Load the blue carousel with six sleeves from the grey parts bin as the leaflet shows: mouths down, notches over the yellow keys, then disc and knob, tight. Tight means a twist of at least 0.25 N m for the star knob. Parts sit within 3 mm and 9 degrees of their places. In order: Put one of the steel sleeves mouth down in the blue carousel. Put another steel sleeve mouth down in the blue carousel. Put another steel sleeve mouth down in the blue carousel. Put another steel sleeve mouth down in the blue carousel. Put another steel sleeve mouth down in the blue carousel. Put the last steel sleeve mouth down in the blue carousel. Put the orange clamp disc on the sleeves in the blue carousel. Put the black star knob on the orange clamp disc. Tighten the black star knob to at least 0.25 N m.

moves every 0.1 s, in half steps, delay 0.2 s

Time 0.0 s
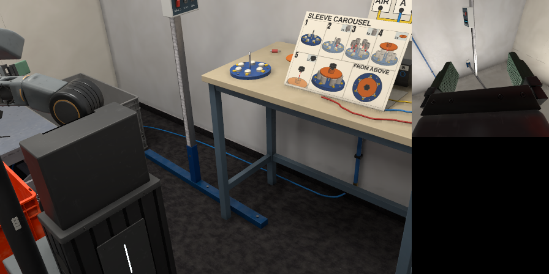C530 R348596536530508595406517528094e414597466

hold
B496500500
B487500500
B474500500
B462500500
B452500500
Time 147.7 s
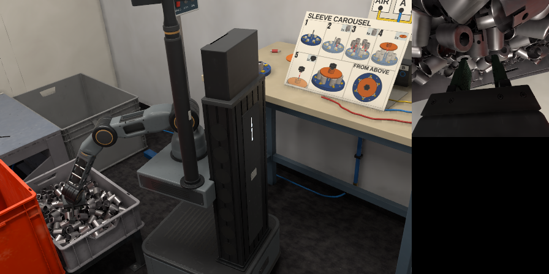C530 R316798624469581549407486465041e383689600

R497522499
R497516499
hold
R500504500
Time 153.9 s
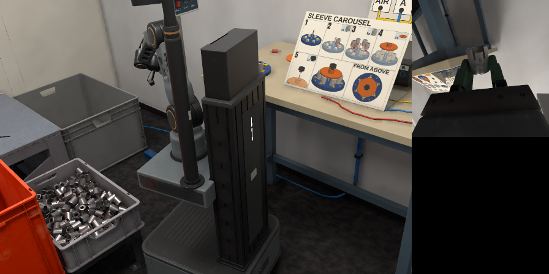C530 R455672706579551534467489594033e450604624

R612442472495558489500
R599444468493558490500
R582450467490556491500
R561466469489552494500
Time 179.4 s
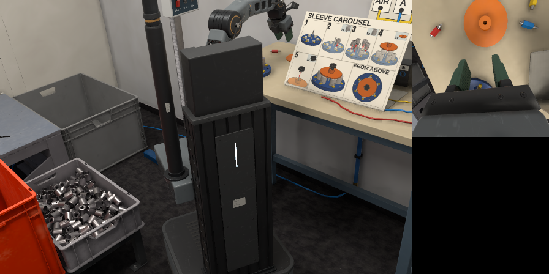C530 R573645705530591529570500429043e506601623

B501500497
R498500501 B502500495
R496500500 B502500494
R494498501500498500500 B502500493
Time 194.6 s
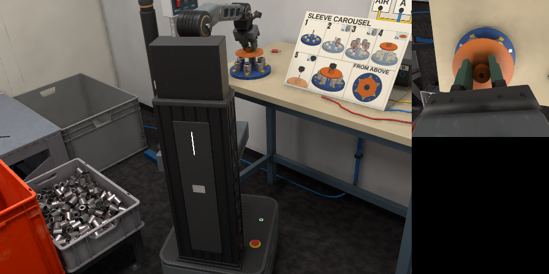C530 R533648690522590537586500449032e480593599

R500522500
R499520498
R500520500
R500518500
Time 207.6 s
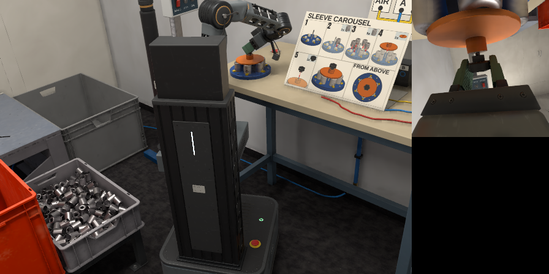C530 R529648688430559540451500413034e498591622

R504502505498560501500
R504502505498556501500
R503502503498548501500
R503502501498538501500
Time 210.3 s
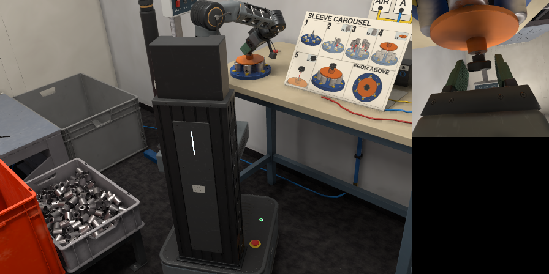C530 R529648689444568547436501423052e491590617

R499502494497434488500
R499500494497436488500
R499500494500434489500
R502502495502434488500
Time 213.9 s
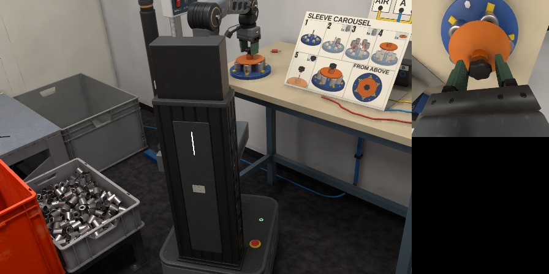C530 R531651687501600501434500575052e488590614

R500500500500498500500
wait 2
R500500500500500500460
R500500500500500500460
R500500500500500500460
hold
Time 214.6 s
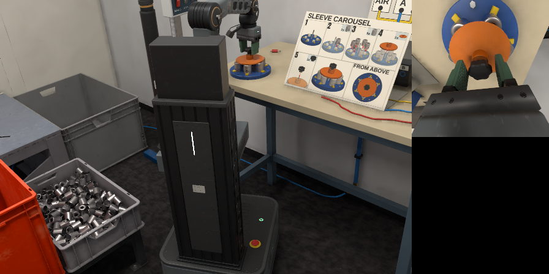C530 R531651687500600500428500570052e489590614

R500500500500500500460
R500500500500500500463
hold
hold
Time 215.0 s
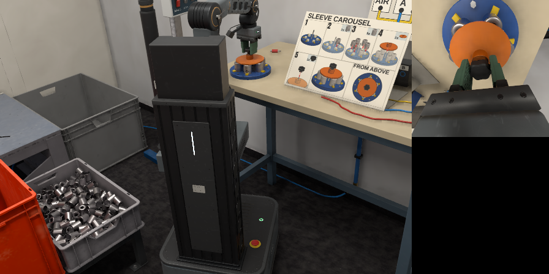C530 R531651687500600500428500570035e489590614

R498500501500524500500
R498500501500564500500
R498500501500592500500
R498500501500602500500
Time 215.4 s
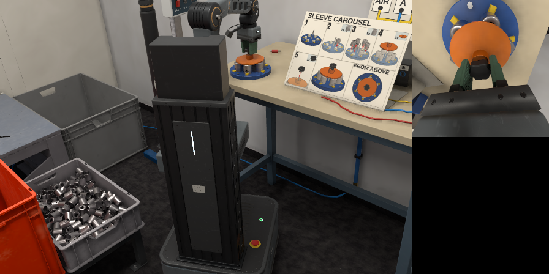C530 R531651687500600500439500579034e489590614

R498500501500602500500
R498500501500602500500
R499498503500602500500
R499498503500604500500
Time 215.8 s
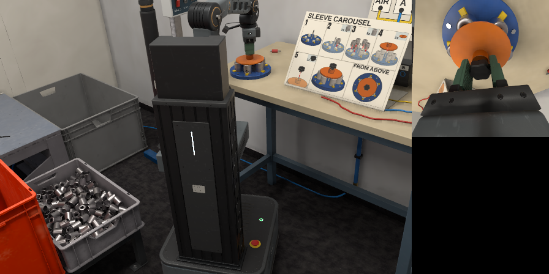C530 R531651686500600500511500599034e489590614

R499498503500602500500
R499498503500602500500
R499498503500604500500
R499498503500604500500
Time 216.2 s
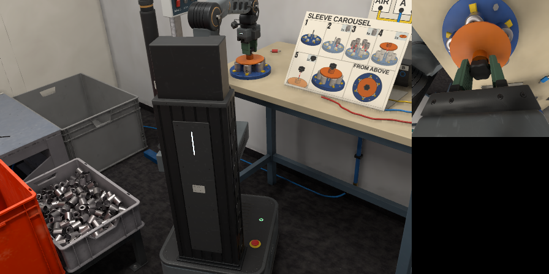C530 R531651686500600500577500563034e489590614

R499498503500602500500
R499498503500602500500
R499498503500602500500
R499498503500602500500
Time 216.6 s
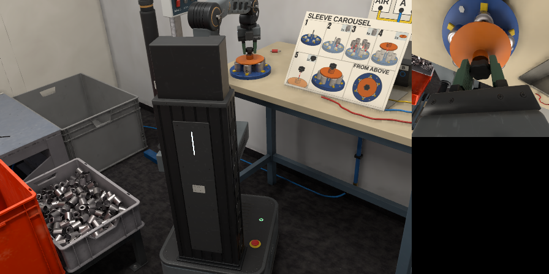C530 R531651686500600500600500499034e489590614

R499498503500602500500
R499498503500602500500
R501498502500602500500
R501498502500602500500
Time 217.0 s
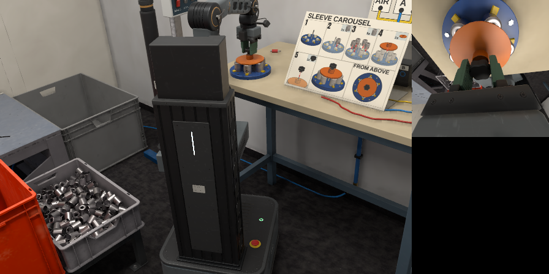C530 R531651686500600500563500423034e489590614

R501498502500604500500
R501498502500602500500
R501498502500602500500
R501498502500600500500
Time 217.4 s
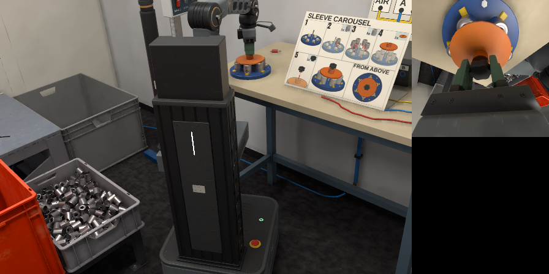C530 R531651687500600500490500401034e489590614

R501498502500600500500
R500498500500600500500
R500498500500602500500
R500498500500602500500
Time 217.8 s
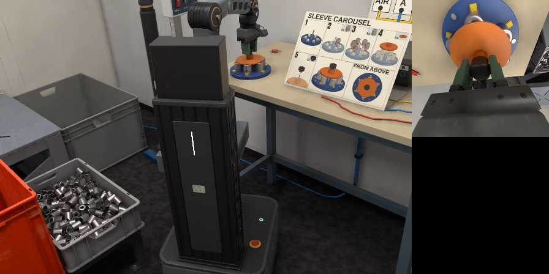C530 R531651687500600500423500436034e489590614

R500498500500600500500
R500498500500602500500
R500498500500580500500
R500498500500536500500
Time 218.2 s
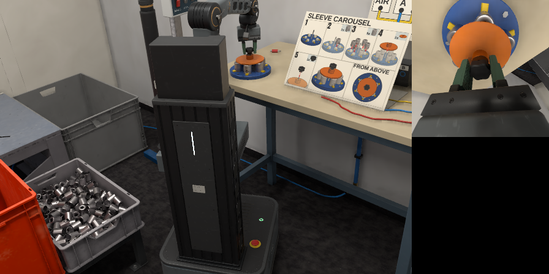C530 R531651687500600500400500509034e489590614

hold
R498496501
hold
R498496501500500500512
hold
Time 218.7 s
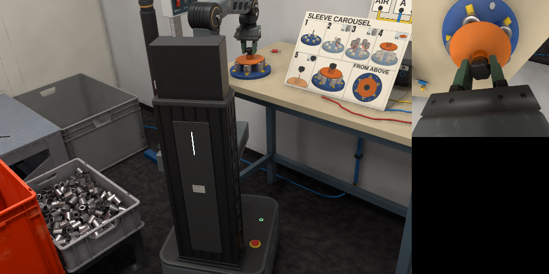C530 R531651687500600500406500534034e489590614

hold
hold
hold
R500502500
R500502500500476500500
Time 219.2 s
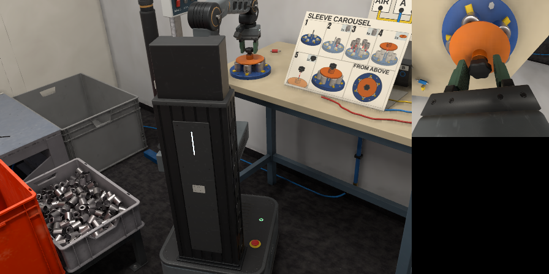C530 R531651687500600500406500534046e489590614

R500500500500434500500
R500500500501406502500
R502500499501396502500
R502500499500394500500
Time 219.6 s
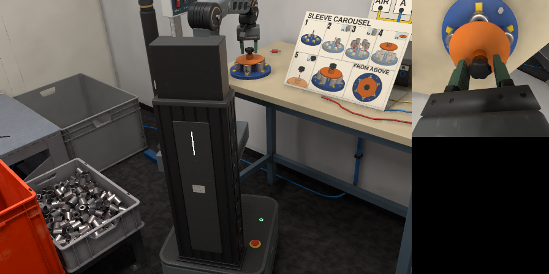C530 R531651687500600500400500502046e489590614

R500500500500394500500
R500500500500396500500
R500500500500396500500
R500500500500396500500
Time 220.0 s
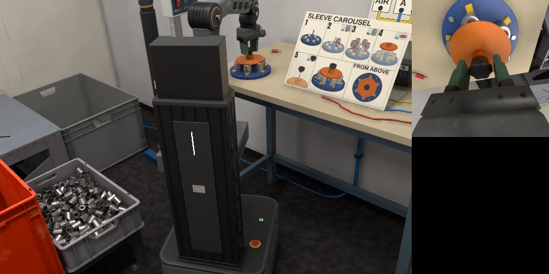C530 R531651687500600500430500429046e489590614

R500500500500396500500
R500500500500396500500
R500500500500396500500
R500500500500396500500
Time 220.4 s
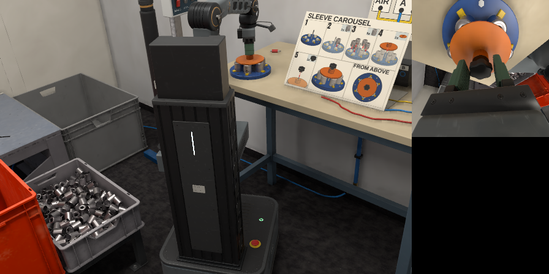C530 R531651687500600500503500400046e489590614

R500500500500396500500
R500500500500396500500
R500500500500396500500
R500498500500396500500
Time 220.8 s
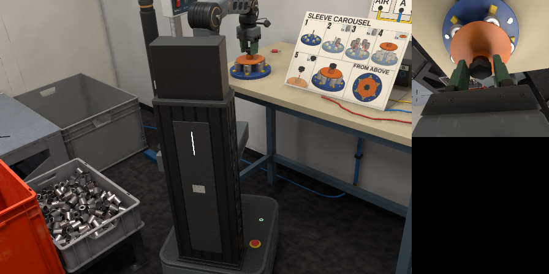C530 R531651687500600500574500433046e489590614

R500498500500396500500
R501500502500394500500
R500500500500396500500
R500500500500396500500
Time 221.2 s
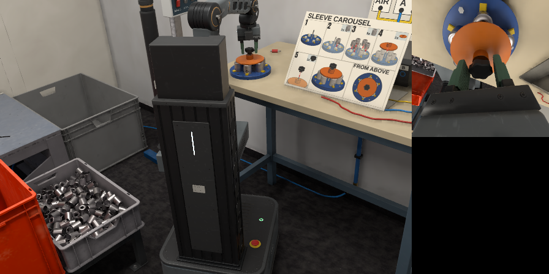C530 R531651687500600500600500507046e489590614

R500500500500396500500
R500500500500396500500
R500500500500396500500
R500500500500396500500
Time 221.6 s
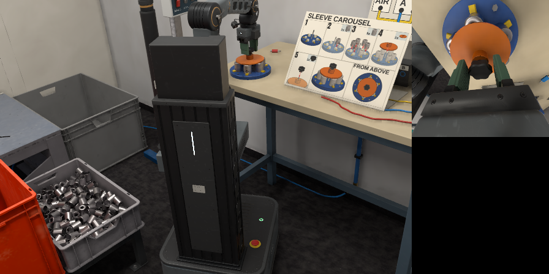C530 R531651687500600500564500576046e489590614

R500500500500396500500
R500500500500420500500
R500500500500462500500
R500500500500490500500
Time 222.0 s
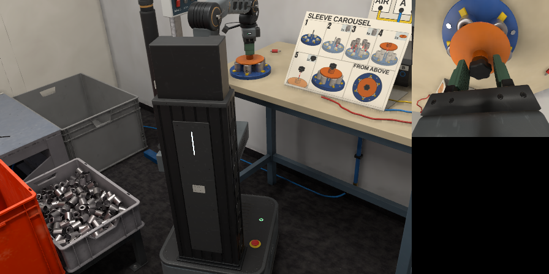C530 R531651687500600500492500600046e489590614

hold
hold
R500500500500502500460
R500500500500502500460
R500500500500500500460
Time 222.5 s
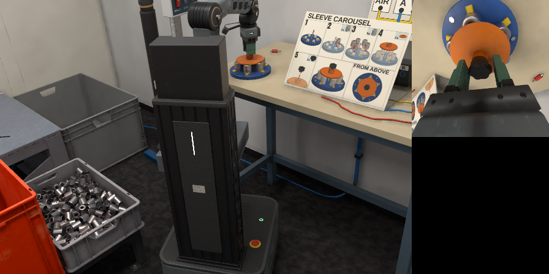C530 R531651687500600500482500598046e489590614

hold
R500500500500500500461
hold
R501500502500524500500
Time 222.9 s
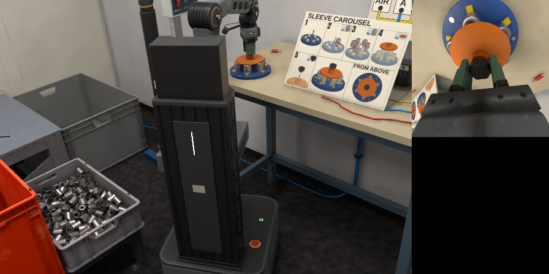C530 R531651686500600500483500598034e489590614

R501500502500568500500
R501500502500596500500
R501500502500604500500
R501500502500606500500
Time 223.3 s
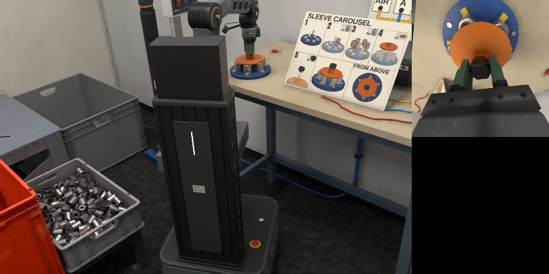C530 R531651686500600500507500600034e489590614

R501500502500604500500
R500500500500606500500
R500500500500604500500
R500500500500604500500
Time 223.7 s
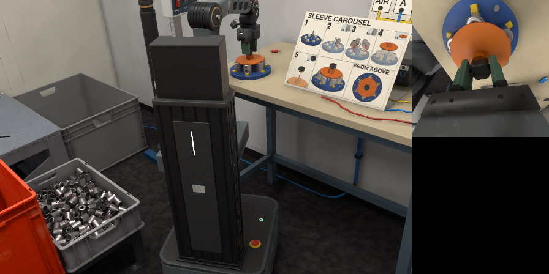C530 R531651687500600500576500565034e489590614

R500500500500604500500
R498500501500606500500
R498500501500604500500
R498500501498604501500
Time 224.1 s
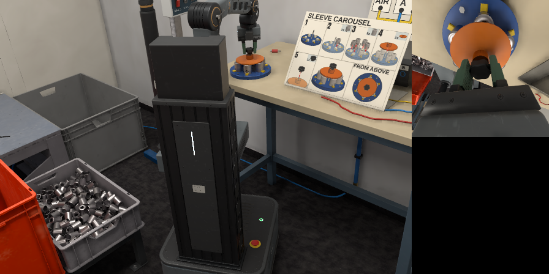C530 R531651687500600500599500489034e489590614

R498498501498604501500
R498498501500606500500
R498498501500606500500
R498498501498604501500
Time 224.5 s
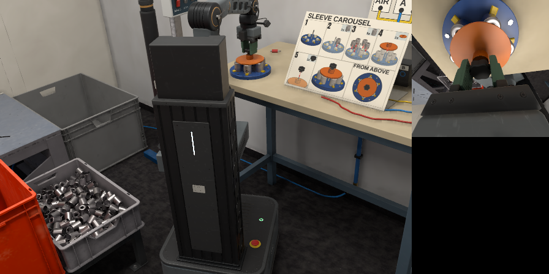C530 R531651687500600500569500428034e489590614

R498498501500604500500
R498498501500606500500
R498498501500606500500
R498498501500604500500
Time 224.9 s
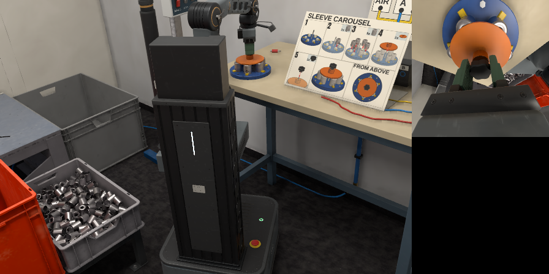C530 R532651686500600500486500401034e489590614

R499498503500604500500
R499498503500606500500
R499498503500604500500
R499498503500604500500
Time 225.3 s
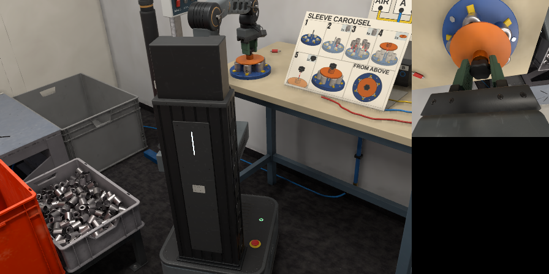C530 R531651686500600500419500442034e489590614

R499498503500604500500
R499498503500580500500
R499498503500538500500
hold
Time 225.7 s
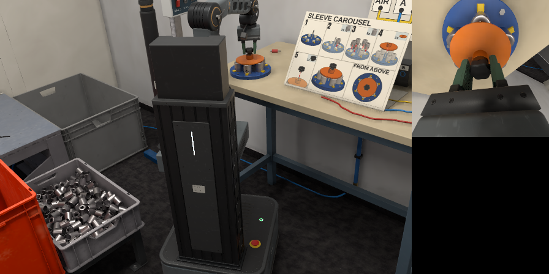C530 R531651686500600500400500509034e489590614

hold
R501498502500500500512
hold
hold
hold
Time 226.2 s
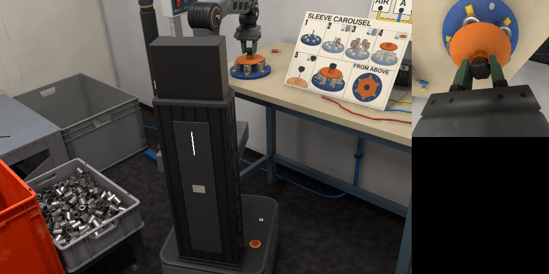C530 R531651686500600500406500535034e489590614

hold
hold
R500500500500492500500
R500500500500456500500
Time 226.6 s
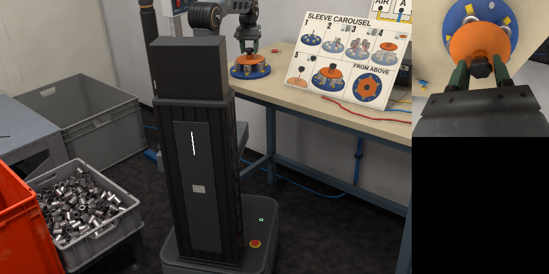C530 R531651687500600500406500535046e489590614

R500500500500416500500
R500500500500398500500
R500500500500394500500
R500500500500396500500
